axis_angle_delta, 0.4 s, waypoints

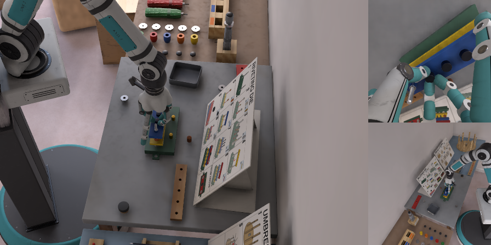R 413 -247 106, 0 0 -100, 92 -40 0, 11, tips 0 -12 146, 96 -31 142, 8 12 146, -8 11 146, -96 -31 142. Base. Camera 191 -1216 1346, 19 59 -79, 95 -31 0

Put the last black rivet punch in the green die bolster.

position: 0.0 0.0 0.0; gripper: 1.3; thumb: 0.0 -0.1 0.0; index: 0.1 0.0 0.0; middle: 0.0 0.1 0.0; ring: 0.0 0.1 0.0; little: 0.0 0.0 0.0
base: 0.0 0.0 0.0
